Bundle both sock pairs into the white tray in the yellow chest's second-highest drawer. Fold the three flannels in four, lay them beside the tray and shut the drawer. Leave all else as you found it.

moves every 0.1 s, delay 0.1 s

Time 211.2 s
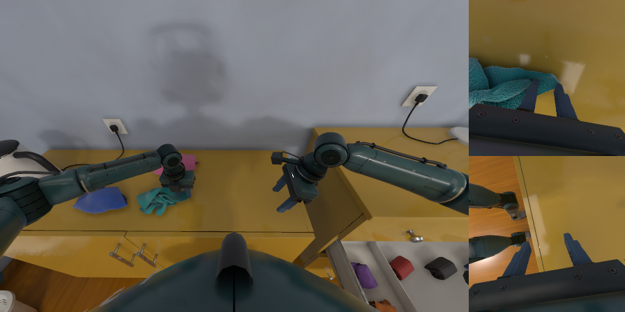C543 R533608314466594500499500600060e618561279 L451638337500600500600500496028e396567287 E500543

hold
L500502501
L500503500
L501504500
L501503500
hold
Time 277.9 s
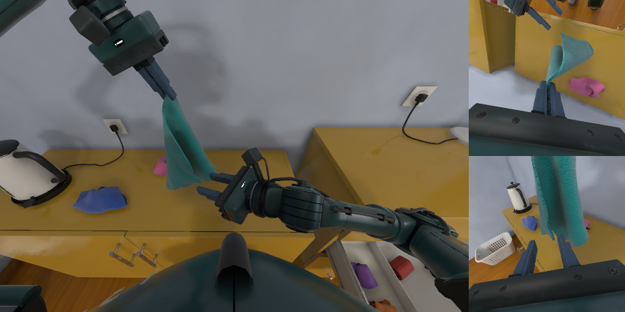C543 R481578307419533548551501586037e597587283 L467537333535593513406535502003e392521288 E500543

R484506505
R485506507
R485505508
R486504509
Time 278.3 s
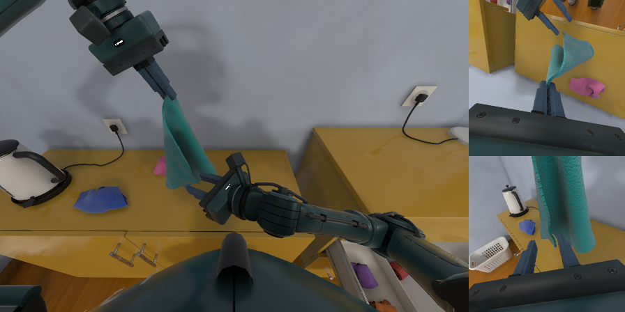C543 R474580310420532551554500584037e588593283 L467537333535593513406535502003e392521288 E500543

R487504508
R492503505
hold
hold
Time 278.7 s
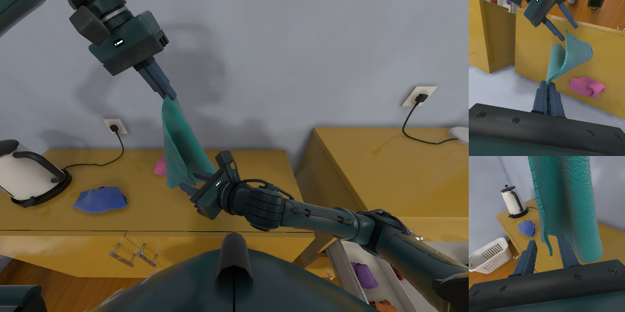C543 R470582312420532551554500584037e583594285 L467537333535593513406535502003e392521288 E500543

hold
hold
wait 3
R500501500500500500487
R500502500500500500475
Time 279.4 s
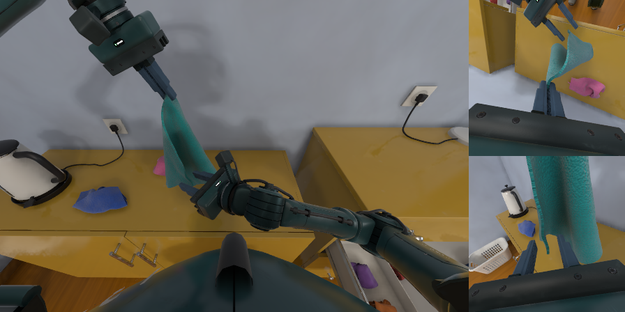C543 R470582312420532551554500584037e583594285 L467537333535593513406535502003e392521288 E500543

R500502500
R500502500500500500474
R500502500
R500502500
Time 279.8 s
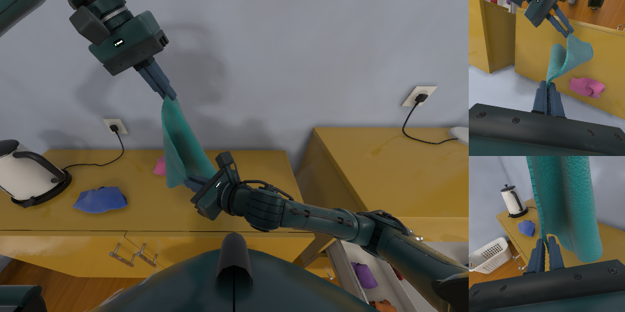C543 R470582312420532551554500584004e583594285 L467537333535593513406535502003e392521288 E500543

hold
hold
hold
hold
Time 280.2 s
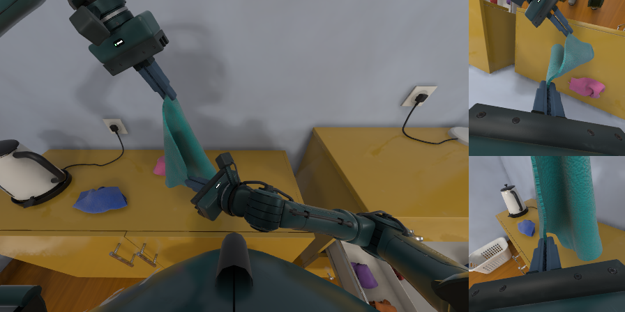C543 R470583312420532551554500584003e584594284 L467537333535593513406535502003e392521288 E500543

hold
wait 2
Re504490509
Re508478518
R500499500e509471522
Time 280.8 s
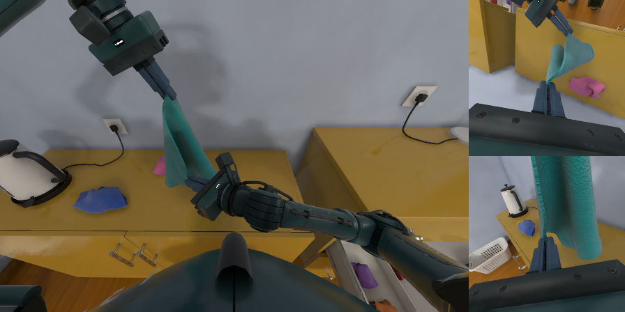C543 R470583312420532551554500584003e584593286 L467537333535593513406535502003e392521288 E500543

Re507470521
R500499500500500501500e506469520
Re504469519
Re502468518
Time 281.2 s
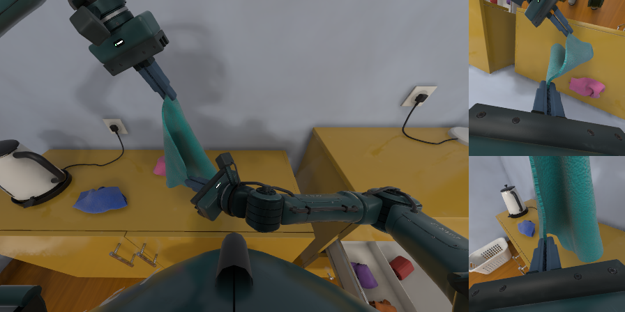C543 R470583312420531551554500584003e587580294 L467537333535593513406535502003e392521288 E500543

Re501468516
hold
Re500491504
hold
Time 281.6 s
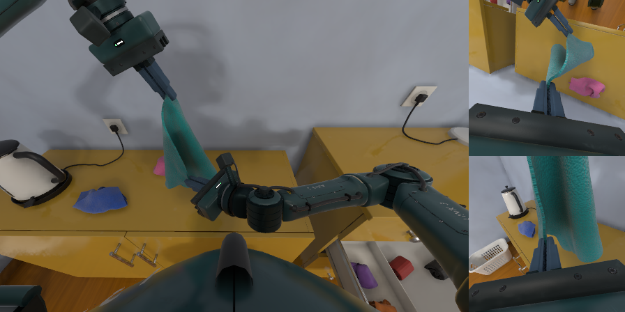C543 R470583312420531551554500584003e588569300 L467537333535593513406535502003e392521288 E500543

hold
hold
hold
hold
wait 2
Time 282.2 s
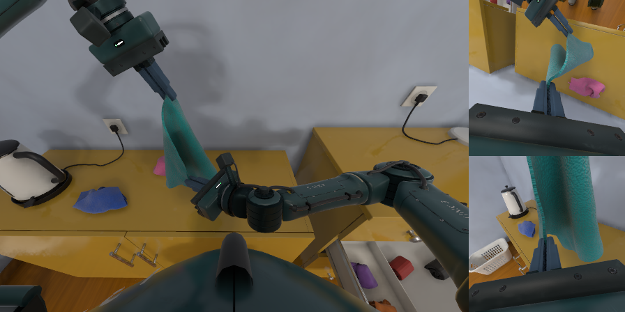C543 R470583312420531551554500584003e587568301 L467537333535593513406535502003e392521288 E500543

hold
hold
hold
hold
R510498504499498495500 L501502500499493500500
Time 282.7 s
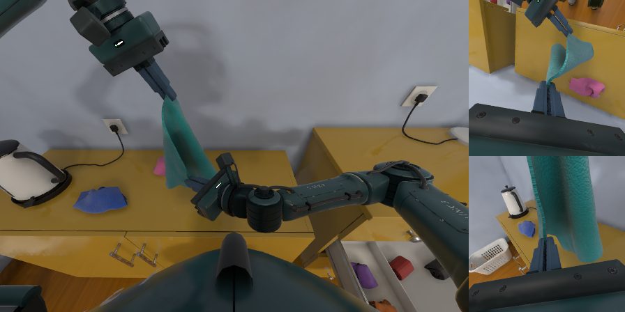C543 R470583312420531551554500584003e587568301 L467537333535593513406535502003e392521288 E500543

R520497507498496489500 L502505500498486501500
R524496508498495487500 L502506501498483501500
R524496507498495487500 L502505501498483501500
R524495507498495487500 L502505500498482500500
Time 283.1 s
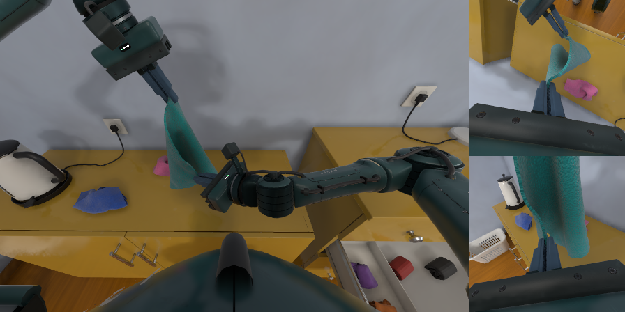C543 R477582315422542547550495587003e593557302 L467539333532593517407534486003e392521288 E500543

R525495508498496487500 L502505500498482500500
R524496508498496487500e514456493 L502505500498482500500e501498500
R524496508498495487500e512456491 L502505500498482500500e502493499
R525495508498495487500e512458488 L501506500497483501500
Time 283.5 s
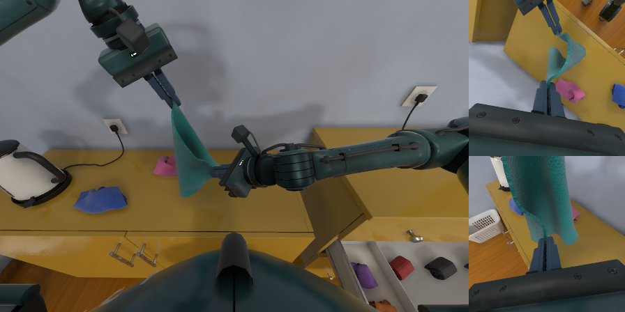C543 R487580318429557541543489590003e601539300 L468541334527594522414534461003e393520288 E500543

R525495508498495487500e510462487 L501506500497483501500
R524496508498496487500e507467488 L502507500498482500500
R523494507498496487500 L503507500498482500500
R522493507499496486500 L503510499498482500500
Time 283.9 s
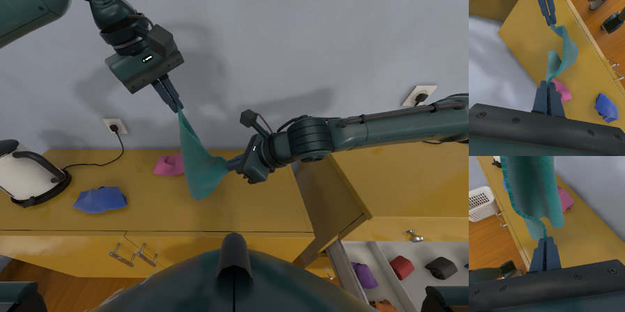C543 R499578322439572534533484593003e605520293 L469543334519595525429531437003e395517289 E500543

R521492506499496485500 L503512499498483500500
R519491506499496484500 L504513498498483499500
R518490506499496483500 L504514498498482499500
R518489506499496483500 L505515498498482499500
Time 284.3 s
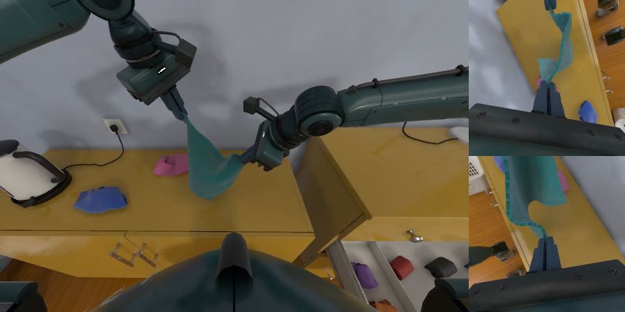C543 R507575325452582531525479595003e605514291 L470548333514595527445530422003e396517290 E500543

R518489506499497484500 L505515498498483499500
R518489506499497484500e490483498 L505515497498483499500e506498504
R519489506499496484500e489483498 L504515497499482499500e506497504
R519488506500496484500 L504515497499482500500
